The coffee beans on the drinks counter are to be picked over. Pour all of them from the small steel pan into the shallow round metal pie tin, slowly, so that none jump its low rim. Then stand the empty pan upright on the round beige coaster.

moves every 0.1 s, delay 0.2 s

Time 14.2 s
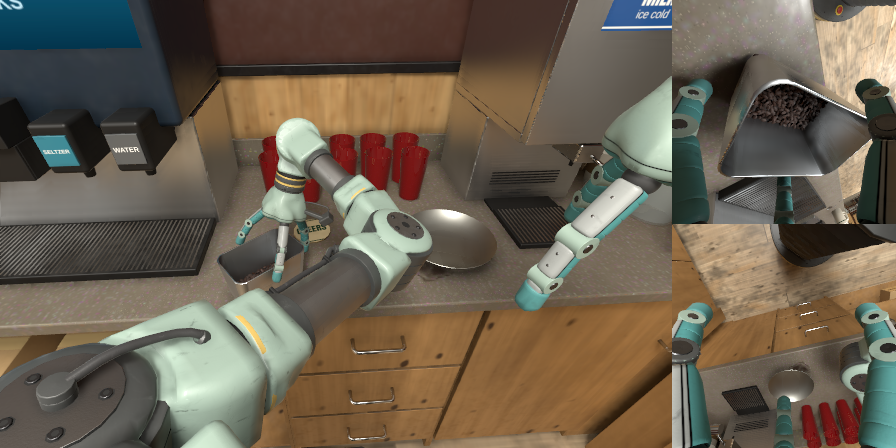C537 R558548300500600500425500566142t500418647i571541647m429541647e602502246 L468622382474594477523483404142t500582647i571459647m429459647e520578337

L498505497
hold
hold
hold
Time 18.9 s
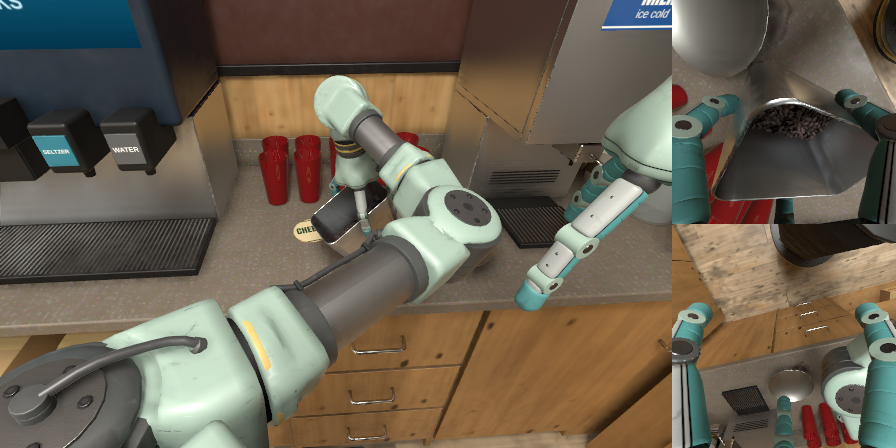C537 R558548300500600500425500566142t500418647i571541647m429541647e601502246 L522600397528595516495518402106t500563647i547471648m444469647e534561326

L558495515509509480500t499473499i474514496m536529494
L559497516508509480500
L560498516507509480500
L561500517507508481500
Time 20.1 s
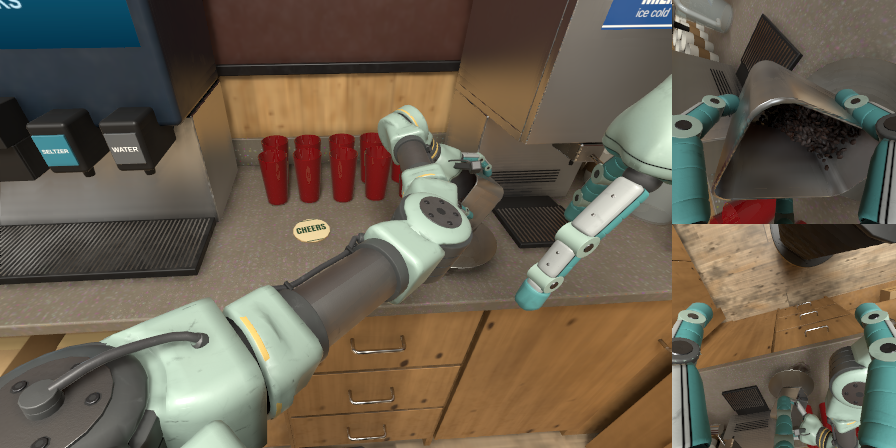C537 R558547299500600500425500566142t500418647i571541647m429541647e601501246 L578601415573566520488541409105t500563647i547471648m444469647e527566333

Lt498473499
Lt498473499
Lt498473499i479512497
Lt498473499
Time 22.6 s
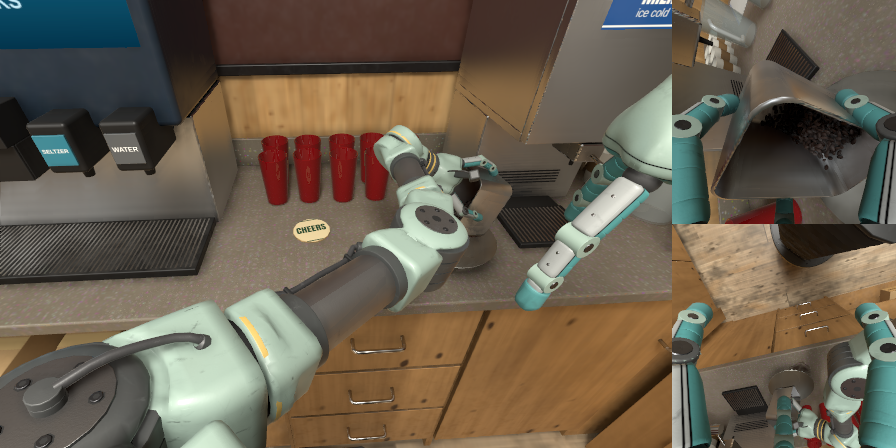C537 R558547299500600500425500566142t500418647i571541647m429541647e601501246 L579602414584549521495547412105t500563647i547471648m444469647e529572330

L489502495503500487500t498472499
L489500496503500489500t498472499
L490498496503500490500t498472499
L491498496503500492500t498472499i483510498
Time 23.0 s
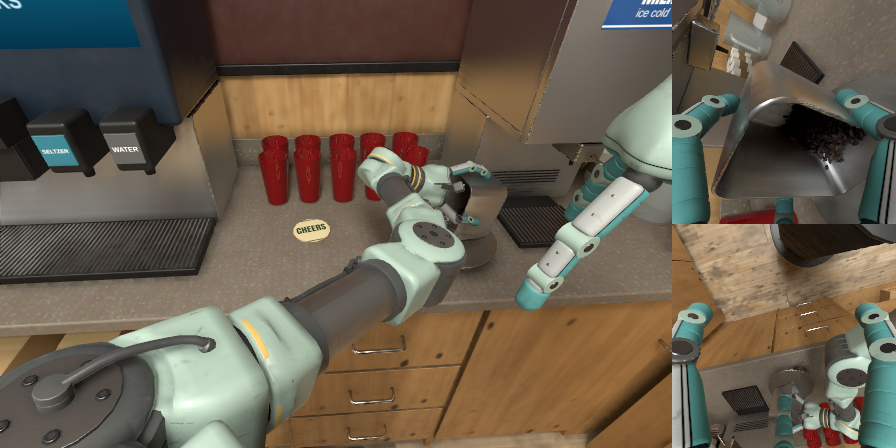C537 R558547299500600500425500566142t500418647i571541647m429541647e601501246 L576604413591535522502550413105t500563647i547471648m444469647e528577329

L492497496502500492500t498472499
L493497496502500493500t498472499
L494497496502500493500t498472499
L494497496502500494500t498472499
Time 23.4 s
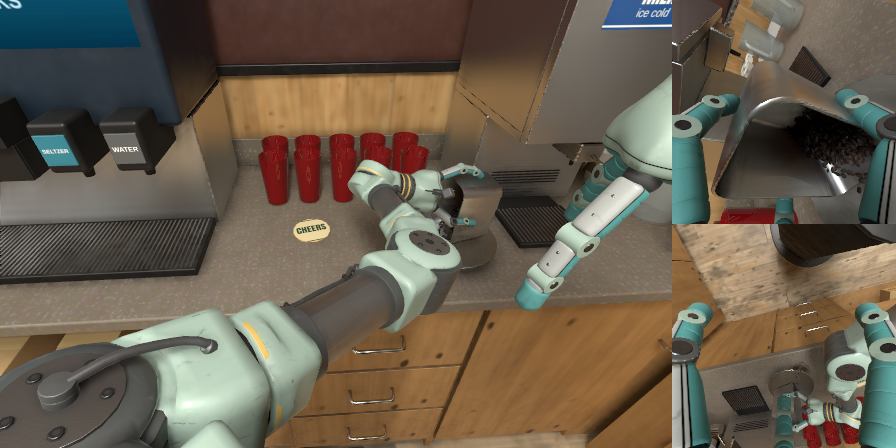C537 R558547299500600500425500566142t500418647i571541647m429541647e601501246 L574603412594526523506552415105t500563647i547471648m444469647e528579329

L494496497502500495500t498472499m535532494e497498503
L495496497501500495500t498472499e497495505
L495496497501500495500t498472499e497494505
L496497496501500496500t498472499e498494505
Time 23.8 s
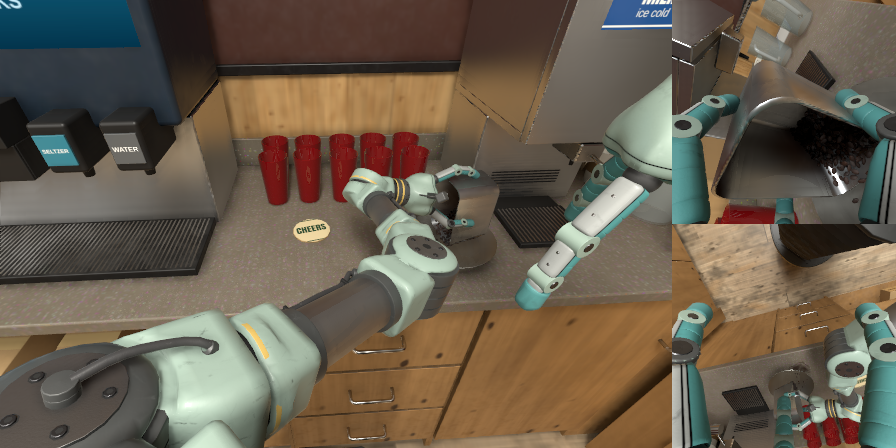C537 R558547299500600500425500566142t500418647i571541647m429541647e601501246 L572603412595520523510553416105t500563647i547471648m444469647e527580329

L496497496501500496500t498472499e497497506
Lt498472499e498495505
L497497497501500497500t498472499
Lt498472499i484510498
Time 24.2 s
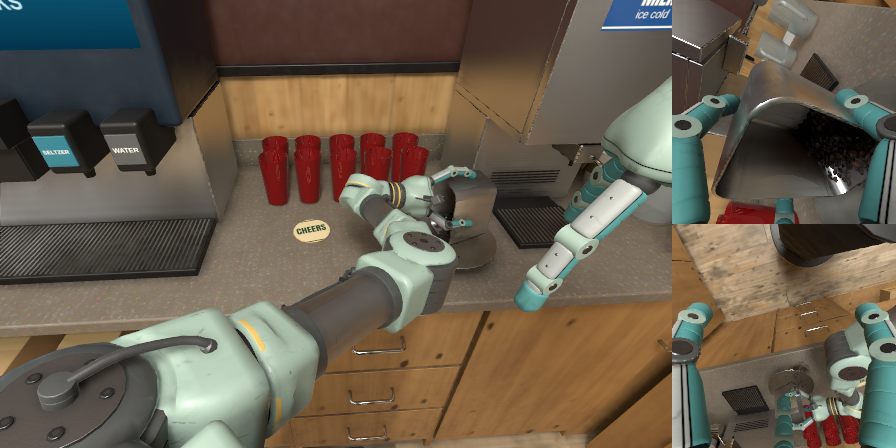C537 R558548299500600500425500566142t500418647i571541647m429541647e601502246 L571603411596516524512553416105t500563647i547471648m444469647e527579329

Lt498472499m535533493
L499497498t498472499
Lt498472499
Lt498472499
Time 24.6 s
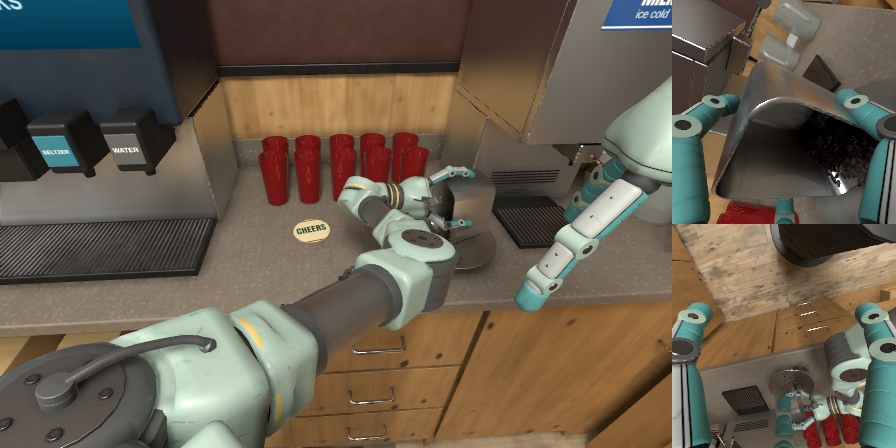C537 R558548299500600500425500566142t500418647i571541647m429541647e601502246 L570603411596514524513554417105t500563647i546471648m444470647e527578329

Lt498472499
Lt498472499
Lt498472499
Lt498472499
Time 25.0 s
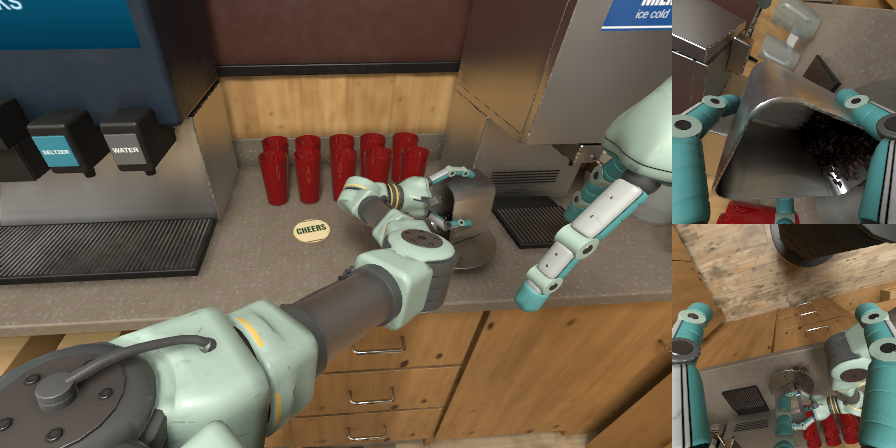C537 R558548299500600500425500566142t500418647i571541647m429541647e601502246 L570603411596514524513553417105t500563647i546471647m444470647e527578329

Lt498472499
L500497498t498472499i485510498
L501497498t498472499
Lt498472499
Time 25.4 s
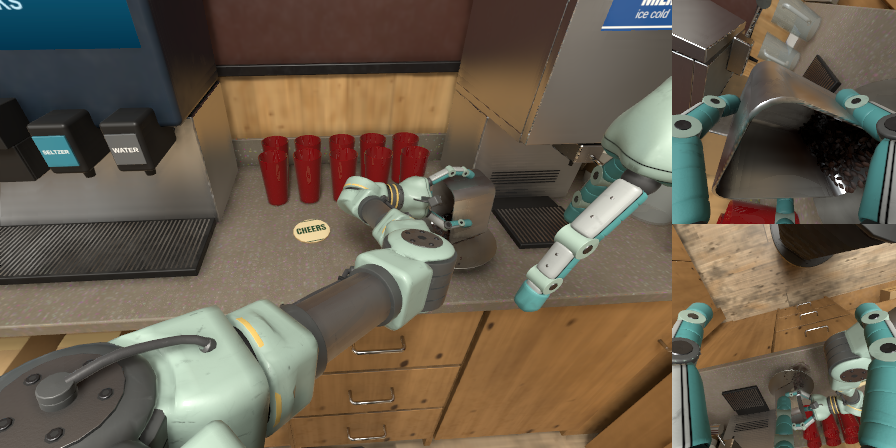C537 R558548299500600500425500566142t500418647i571541647m429541647e601502246 L570603411596514524513553417105t500564647i546472647m443470647e527578329

Lt498472499
Lt498472499i485510498
Lt498472499
Lt498472499
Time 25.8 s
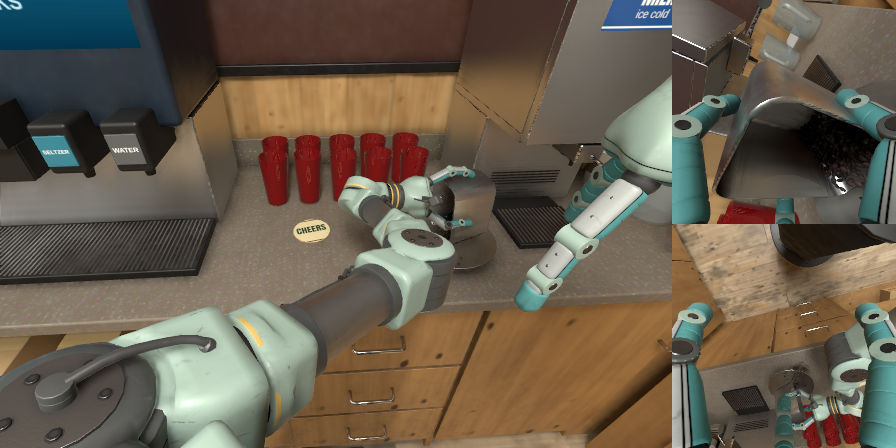C537 R558548299500600500425500566142t500418647i571541647m429541647e601502246 L571603411596514524513553417105t500564647i546472647m443470647e527578329

Lt498472499
Lt498472499
Lt498472499
Lt498472499
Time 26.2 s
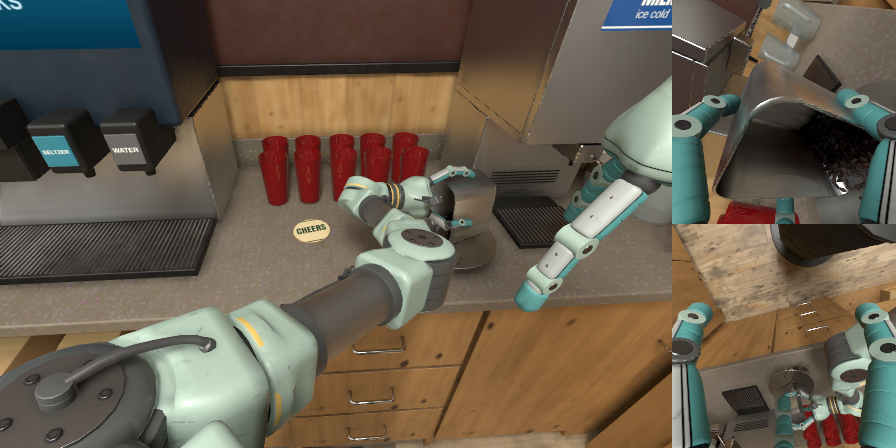C537 R558548299500600500425500566142t500418647i571541647m429541647e601502246 L571603411596514524513553417105t500564646i546472647m443470647e527578329

Lt498472499
Lt498472499
Lt498472499
Lt498472499i485511498
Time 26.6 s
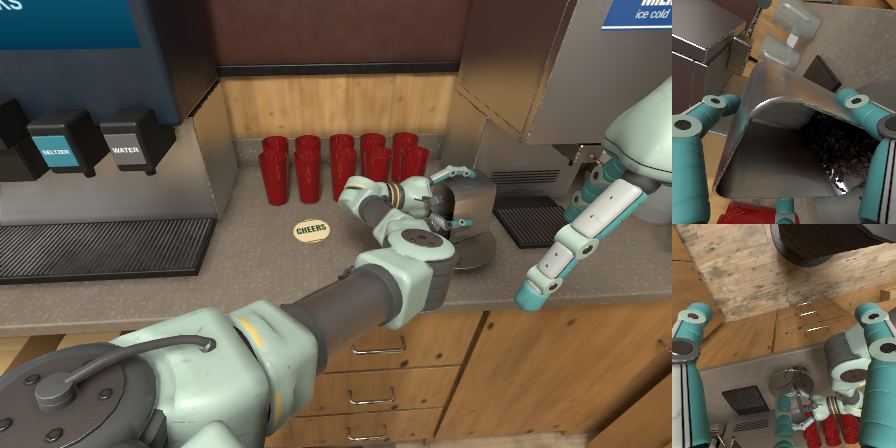C537 R558548299500600500425500566142t500418647i571541647m429541647e601502246 L571603411596514524513553417105t500564646i546472647m443470647e527578329

Lt498472499
Lt498472499
Lt498472499
L500497497501501499500t498472499
L502497497t498472499
L504497496t498472499
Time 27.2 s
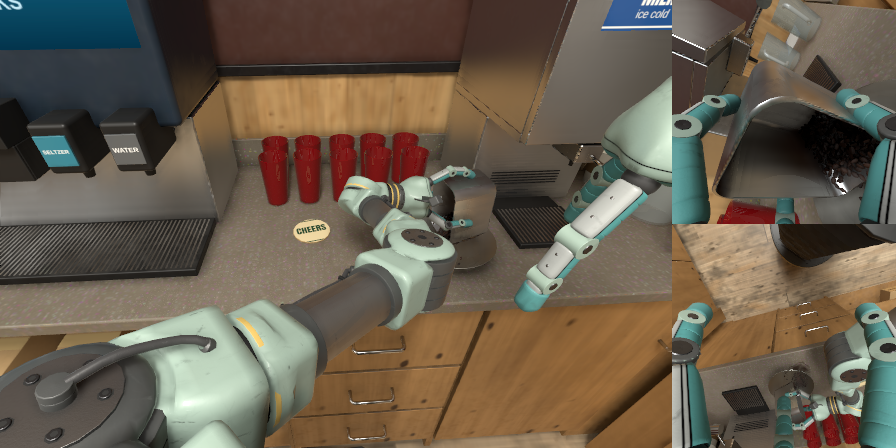C537 R558548299500600500425500566142t500418647i571541647m429541647e601502246 L571603411596514524513553417105t500564646i546472647m443470647e527578330

L506497495501501499500t498472499
L508496493t498472499
L510496492501501499500t498472499
L512496493501501499500t498472500m536532494
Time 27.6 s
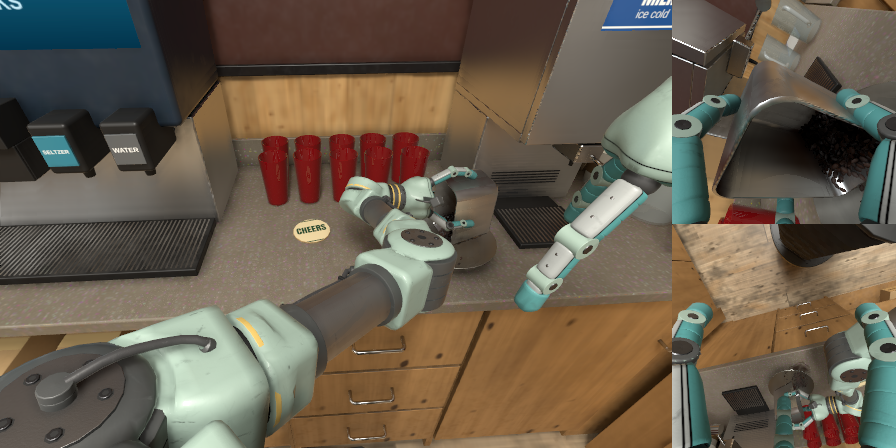C537 R558548299500600500425500566142t500418647i571541647m429541647e601502246 L572603411597513523512554417105t500564646i546472647m443470647e527578329

L514497494501501498500t498471500e500494503
L516497497t498471499e499489505
L518497499t498471499e497489508
L519497502t498471499i486510498e495491509
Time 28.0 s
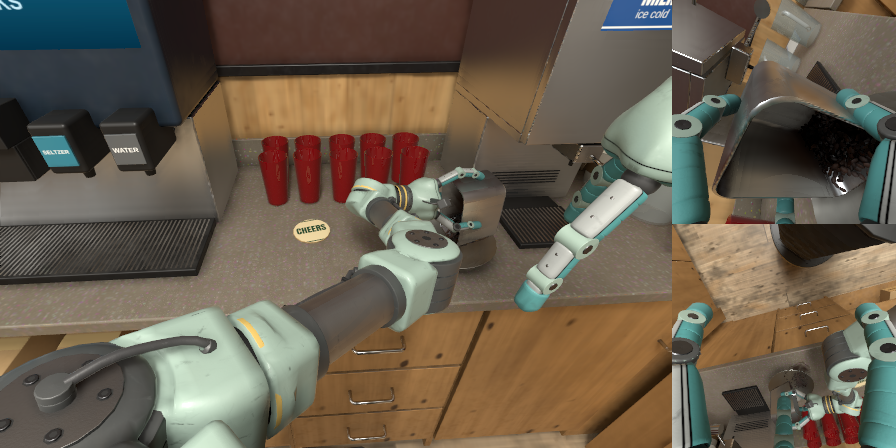C537 R558548299500600500425500566142t500418647i571541647m429541647e601502246 L576603409597511522512555417105t500564646i546472647m443470647e529577329

L518497505501500498500t498471499e491495510
L516498507t498471499e487497514
L513497508t498471499e485497517
L509496509500500498500t498471499e482497518
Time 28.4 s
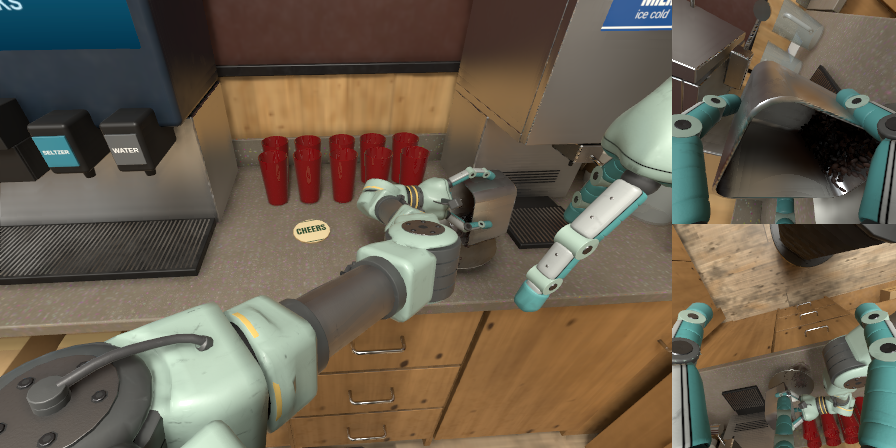C537 R558548299500600500425500566142t500418647i571541647m429541647e601502246 L582603411597510521513555417105t500564646i546472647m443470647e527574331

L504496509t498471499e482498517
L500497508501500498500t498471499e481501517
L495497507501500498500t498471499
L490497506t498471499
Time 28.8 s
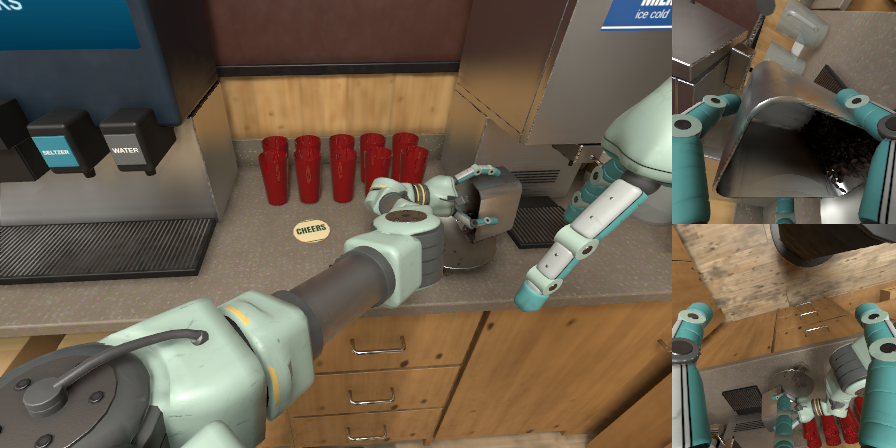C537 R558548299500600500425500566142t500418647i571541647m429541647e601502246 L585603414597508521513555417105t500564646i546472647m443470647e523573335

L485496504t498471499
L481497501500500498500t498471499
L478497499501500498500t498471499
L477497496t498471499
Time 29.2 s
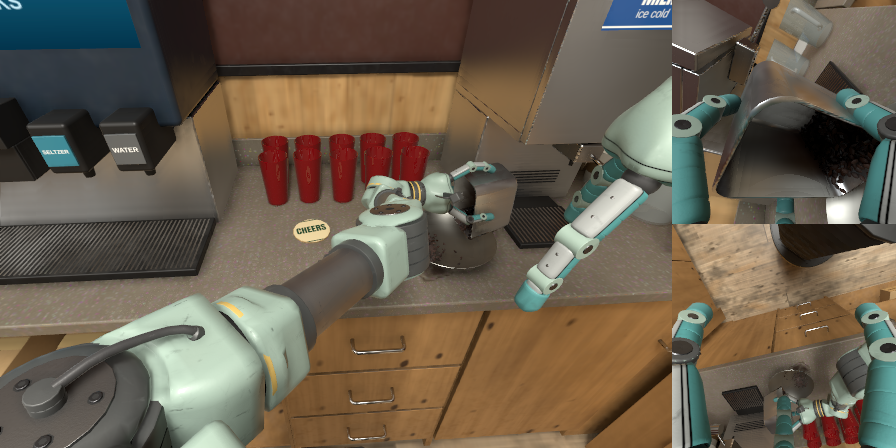C537 R558548299500600500425500566142t500418647i571541647m429541647e601502246 L583602417597507521514555418105t500564646i546472647m443470647e520573338

L476497493501500498500t498471499
L477497490t498471499
L478498488501500498500t498471499
L480497487t498471499
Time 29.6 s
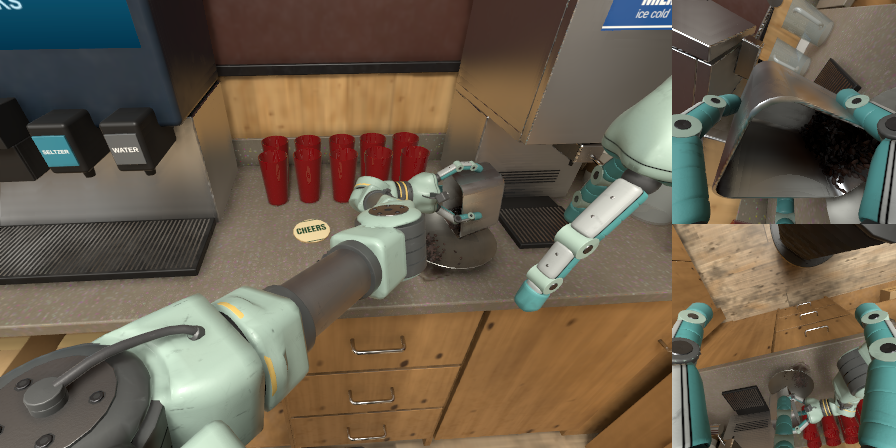C537 R558548299500600500425500566142t500418647i571541647m429541647e601502246 L575602417598505521515555418105t500564646i546472647m443470647e520574337

L483497486501500498500t498471499
L488497486501500498500t498471499
L492497486500500498500t498471499
L498497486500500498500t498471499
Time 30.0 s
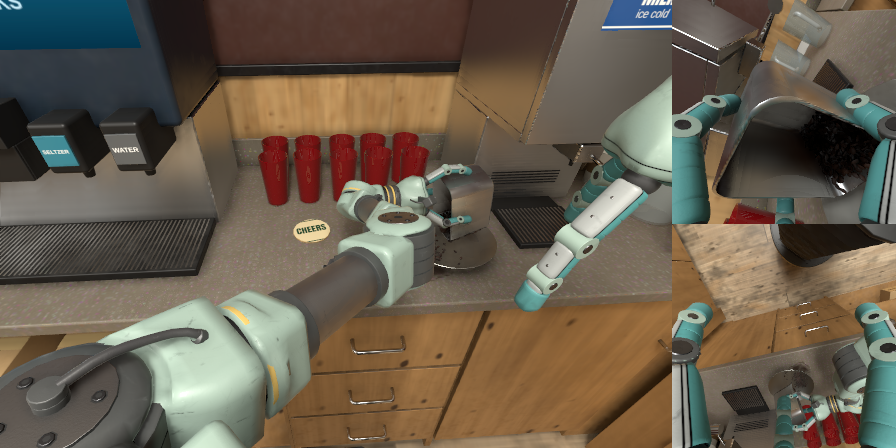C537 R558548299500600500425500566142t500418647i571541647m429541647e601502246 L569602413598504522516555418105t500564646i546472647m443470647e523576334

L503497487500500498500t498471499
L507498489501500498500t498471499
L511498490t498471499
L515498493501501498500t498471499
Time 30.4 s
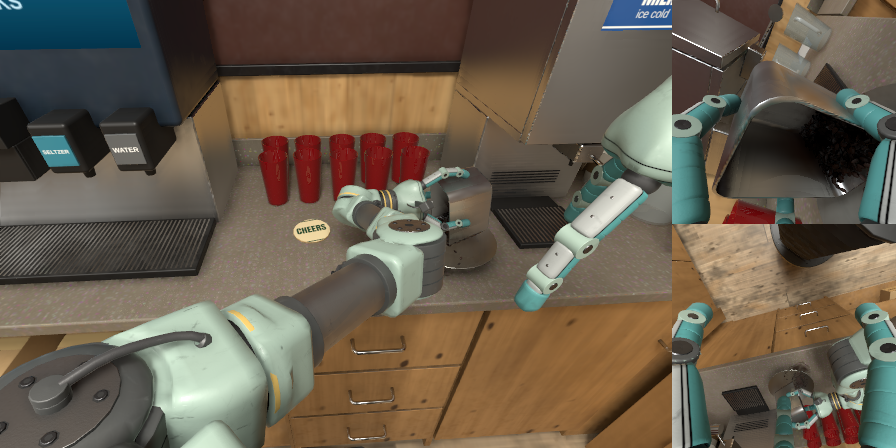C537 R558548299500600500425500566142t500418647i571541647m429541647e601502246 L569602410598502522517555418105t500564646i546472647m443470647e526576331

L518497496501501497500t498471499
L519497499t498471500
L519497502t498471500
L519497504500499498500t498471499
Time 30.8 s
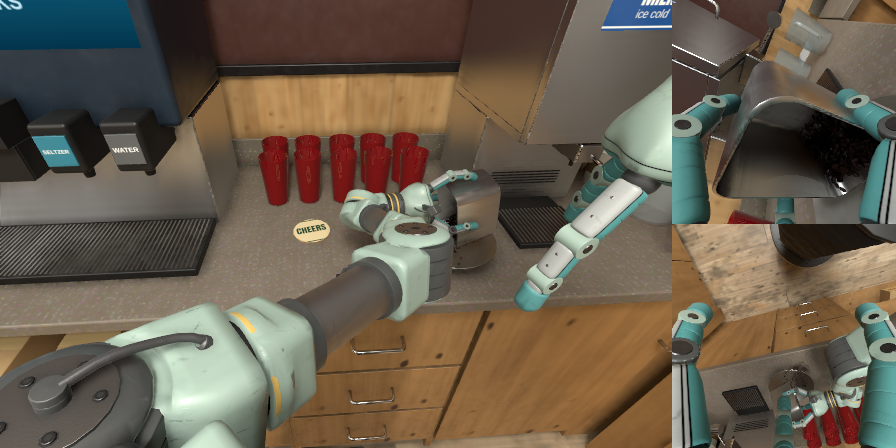C537 R558548299500600500425500566142t500418647i571541647m429541647e601502246 L574602408598500521518556419105t500564646i546472647m443470647e527576331

L518497506t498471499e490494512
L515497507501500498500t498471499e485496515
L511497509501500498500t498471500
L506497509t498471500
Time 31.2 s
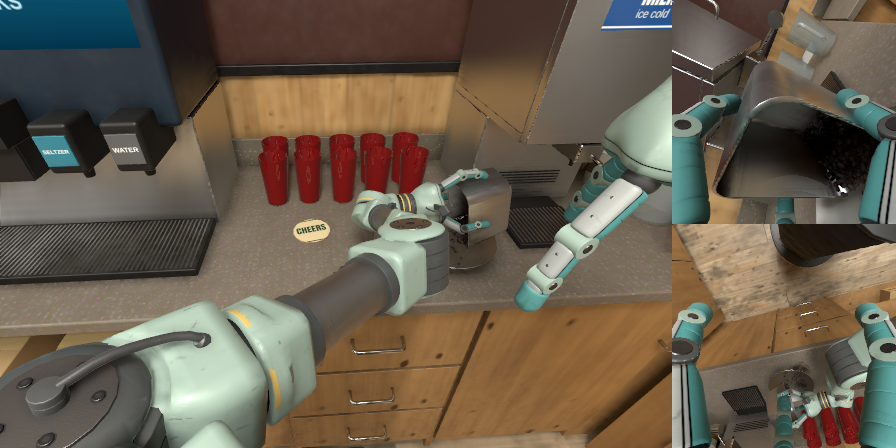C537 R558548299500600500425500566142t500418647i571541647m429541647e601502246 L580602410598498522519555419105t500564646i546472647m443470647e525574333

L502496509t498471499i486511498
L496497508500500498500t498471499
L492497506t498471499
L487498505501500498500t498471500
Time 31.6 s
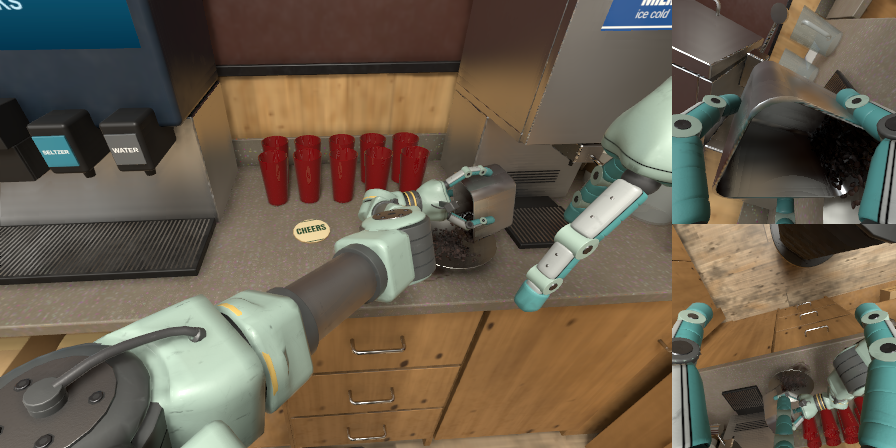C537 R558548299500600500425500566142t500418647i571541647m429541647e601502246 L582602414598496521520555419105t500564646i546473647m443470647e520574337

L484497502t498471500
L480497500501500498500t498471499i486510498
L477497497t498471499
L476497494t498471499
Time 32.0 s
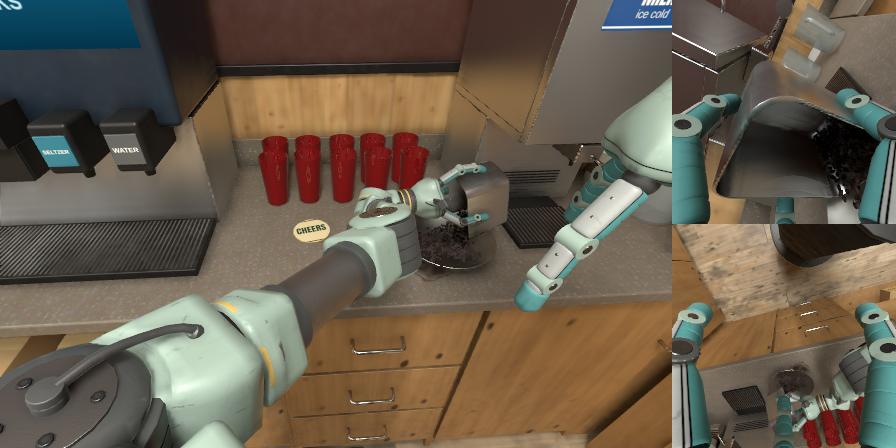C537 R558548299500600500425500566142t500418647i571541647m429541647e601502246 L578602416598495521521555419105t500564646i546473647m443470647e517576339

L476497492501500498500t498471499
L478497489t498471499
L479497488501500498500t498471499
L482498486500500498500t498471499
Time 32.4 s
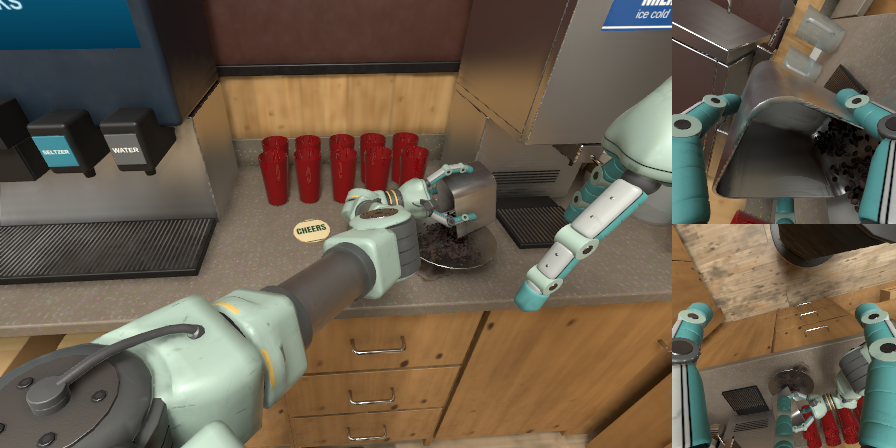C537 R558548299500600500425500566142t500418647i571541647m429541647e602502246 L571602415597493521522556420105t500564646i546473647m443470647e518576338

L486498485500500498500t498471499
L491498485500500498500t498471499
L495497486501500498500t498471499
L501497487501500498500t498471499
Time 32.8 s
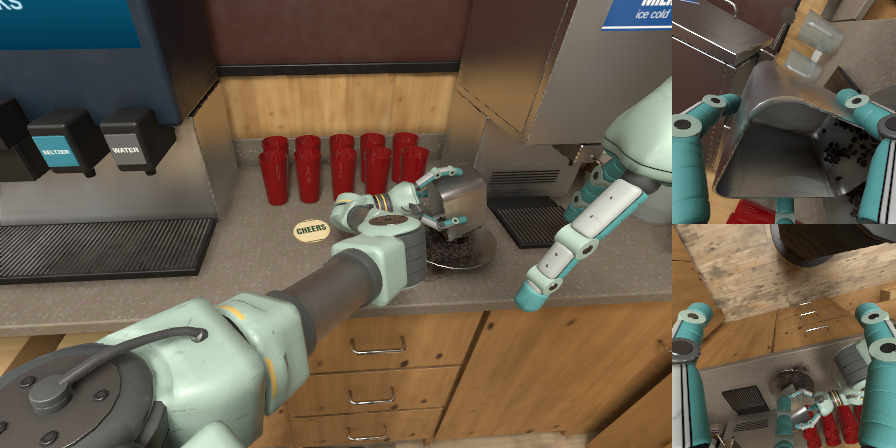C537 R558548299500600500425500566142t500418647i571541647m429541647e602502246 L566602412597492521523555420105t500564646i546473647m443470647e521578335

L505497488501500498500t498471499
L510497490501500498500t498471499
L514497492t498471499
L517497495501500498500t498471499
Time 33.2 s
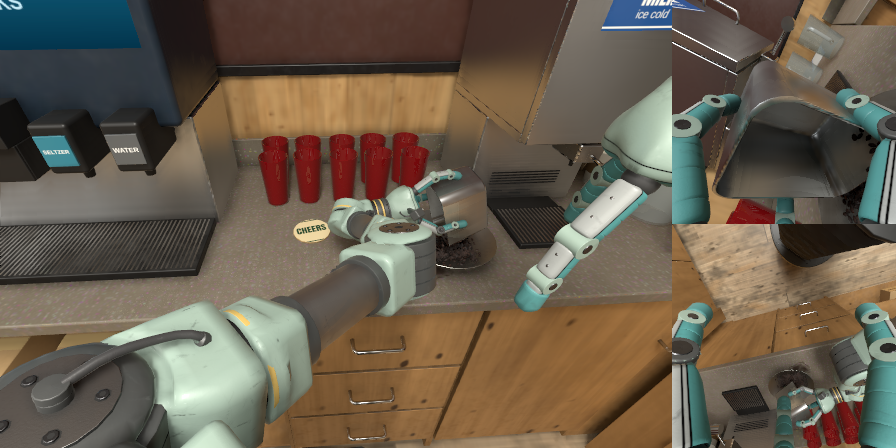C537 R558548299500600500425500566142t500418647i571541647m429541647e602502246 L566602409597490522524555420105t500564646i546473647m443470647e524578333

L519496498t498471499
L520497500500500498500t498471499
L519497503500500498500t498471499
L517498507500500498500t498471499
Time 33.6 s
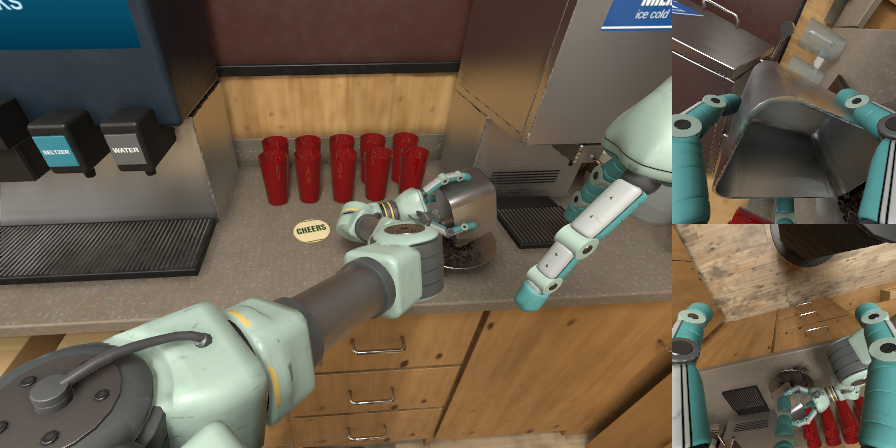C537 R558548299500600500425500566142t500418647i571541647m429541647e601502246 L571602408597488521524556421105t500564646i546473647m443470647e525577332

L515498512501500498500t498471499
L512497513501500498500t498471499
L508497510501500497500t498471499
L503497505501500497500t498471499
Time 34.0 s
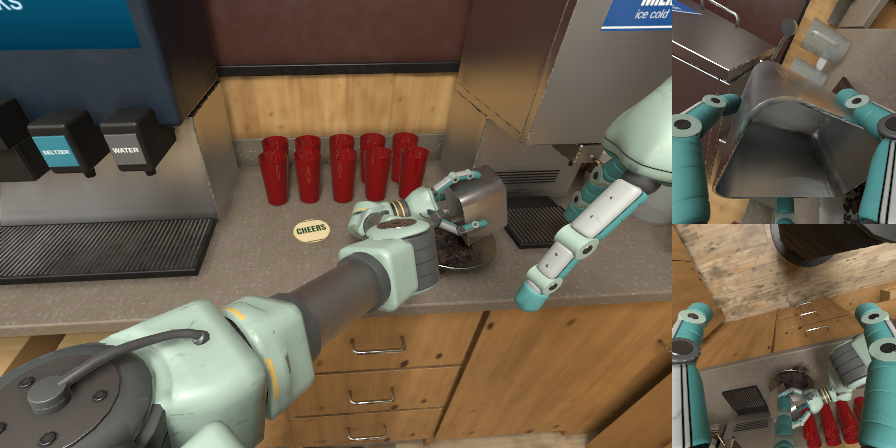C537 R558548299500600500425500566142t500418647i571541647m429541647e601502246 L577602411597486521525555421105t500564646i546473647m443470647e520577336

L499497500501500496500t498471499
L496497498501500495500t498471499
L494497496502500494500t498471499
L493497496502500493500t498471499
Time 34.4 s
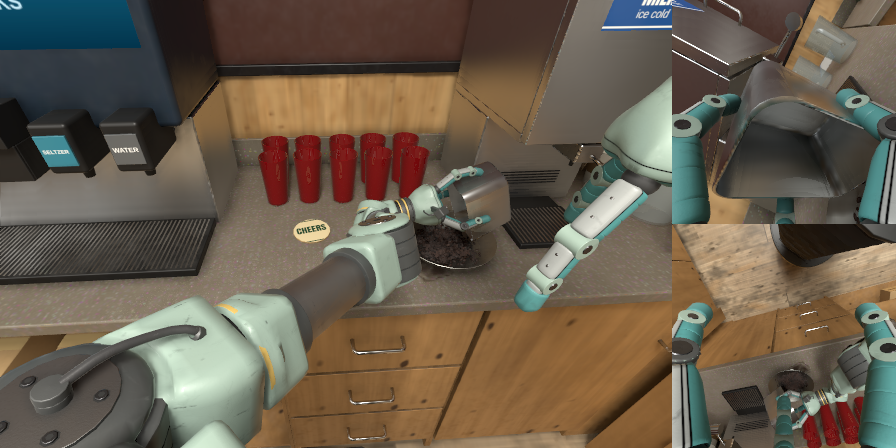C537 R558548299500600500425500566142t500418647i571541647m429541647e602502246 L579602413596482521527555421105t500564646i546473647m443470647e517579338

L493497495502500493500t498471499
L494497496501500494500t498471499
L495498496501500496500t498471499
L497497496501500497500t498471499
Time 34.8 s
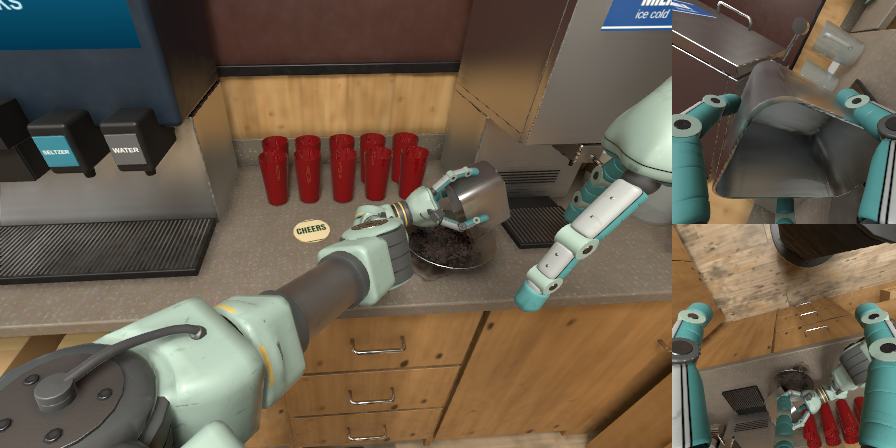C537 R558548299500600500425500566142t500418647i571541647m429541647e601502246 L577602413595475521531554422105t500564646i546473647m443470647e515582339

Lt498471499
Lt498471499
Lt498471499
Lt498471499
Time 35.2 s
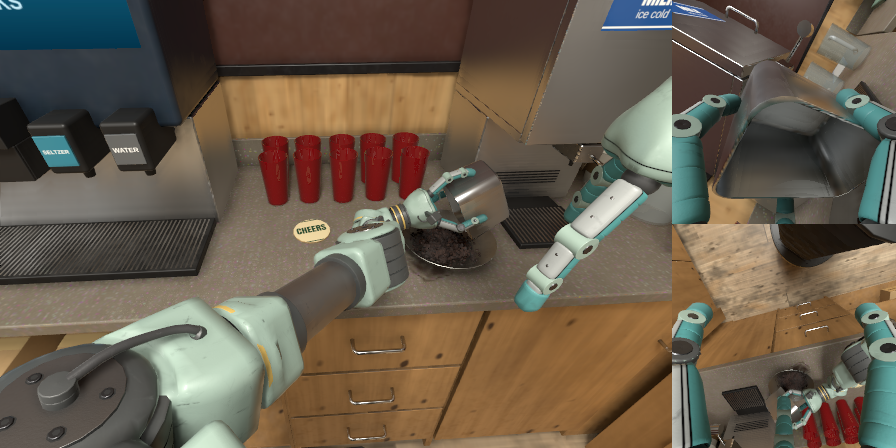C537 R558548299500600500425500566142t500418647i571541647m429541647e602502246 L576602413594472520533554422105t500564646i546473647m443470647e514583339

Lt498471499
Lt498471499
Lt498471499
Lt498471499
L499496496t498471499
Lt498471499
Lt498471499
L499497496t498471499
Lt498471499
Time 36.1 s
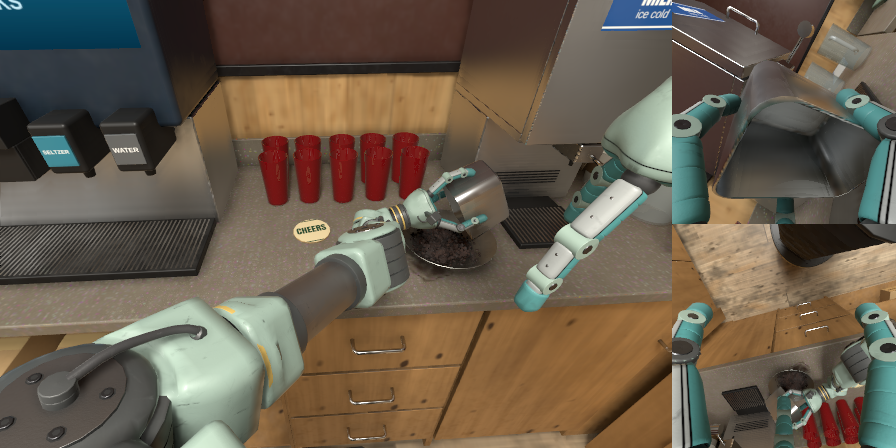C537 R558548299500600500425500566142t500418647i571541647m429541647e602502246 L576601413594472520533554422105t500564646i546473647m443470647e514583339

Lt498471499
Lt498471499
L498497497t498471499
L494495497500500500500t498471499
L486492498500501502500t498471499e499492502
L472487501499502507500t498471499
L460482503497503514500t498471499
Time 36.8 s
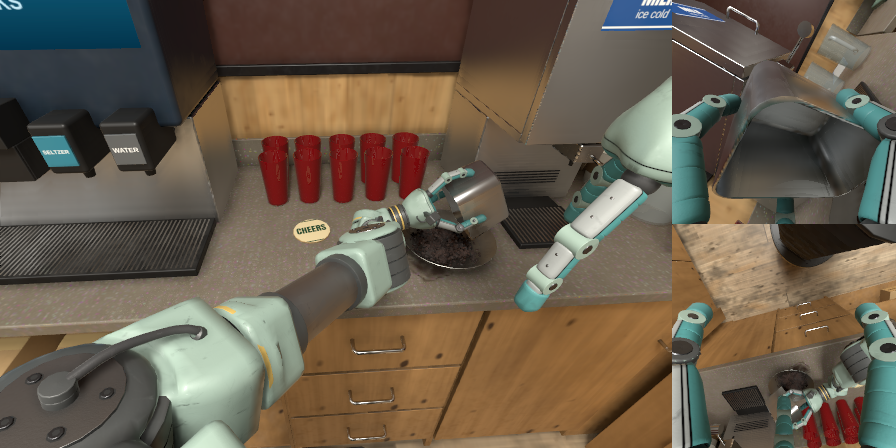C537 R558548299500600500425500566142t500418647i571541647m429541647e601502246 L574601413594473520532554422105t500564646i546473647m443470647e515582339

L451479505495505522500t498471499
L448478506494506528500t498471499
L450479507494507531500t498471499
L453481507495507533500t498471499
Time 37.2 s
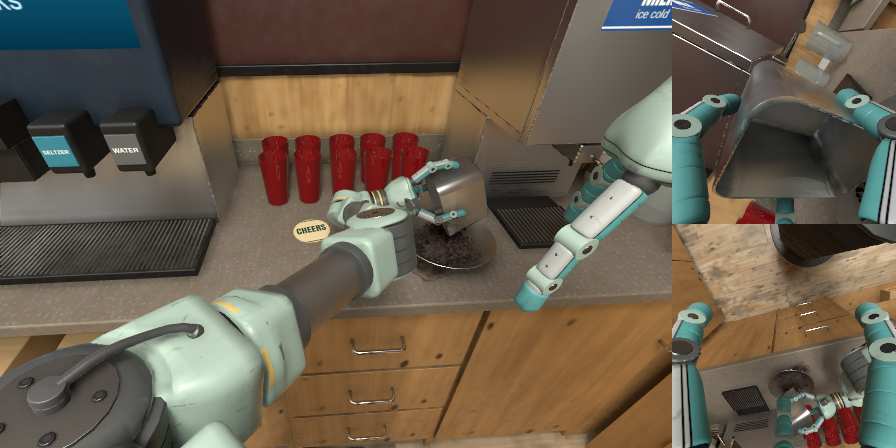C537 R558548299500600500425500566142t500418647i571541647m429541647e601502246 L561597414598493516517556419105t500564646i546473647m443470647e516574340

L458484507495507533500t498471499
L461487506496507534500t498471499
L464490505497507534500t498471499
L465491504498507534500t498471499
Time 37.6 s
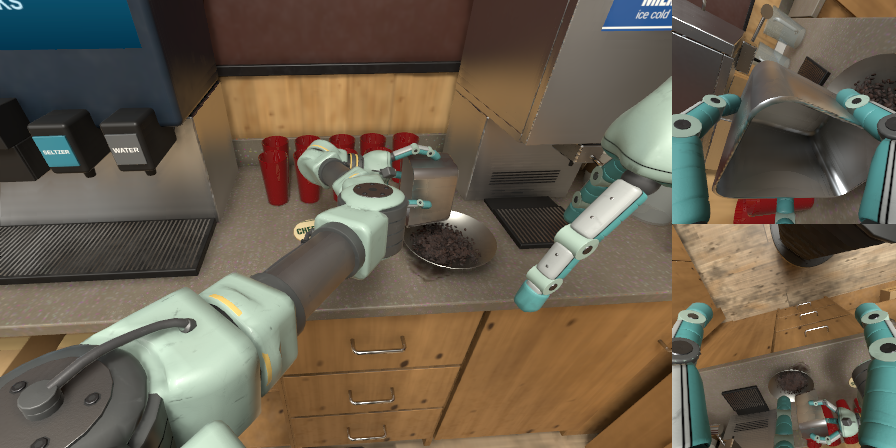C537 R558548299500600500425500566142t500418647i571541647m429541647e602502246 L547593417595530508491552415105t500564646i546473647m443470647e512567345

L467493504498507534500t498471499
L468495503498507534500t498471499
L468498502499508534500t498471499
L468500501500508534500t498471499
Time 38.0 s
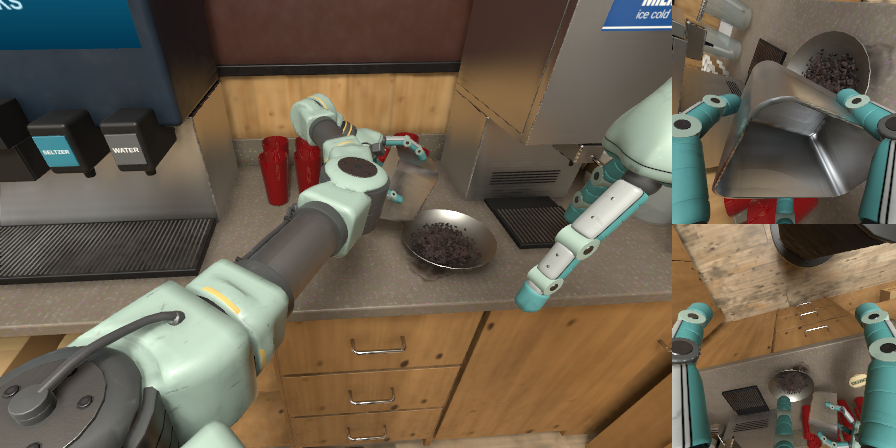C537 R558548299500600500425500566142t500418647i571541647m429541647e602502246 L537593419578563499466541415105t500564646i546473647m444470647e504560350

L468502501502508534500t498471499
L468504500503508534500t498471499
L467507499504508534500t498471499
L467509497504508534500t498471499e473480508
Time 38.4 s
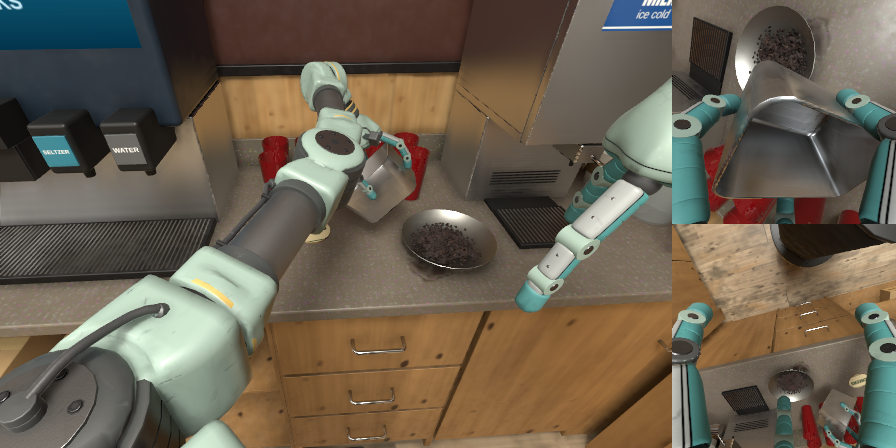C537 R558548299500600500425500566142t500418647i571541647m429541647e602502246 L526595420549587494446525420105t500564646i546473647m444470647e495552353

L466512496505508534500t498471499e483486505
L464516495505508533500t498471499e497497501
Re500501502 L459522496506508534500t498471499e516519496
Re500502502 L456527497506508533500t498471499e530543491
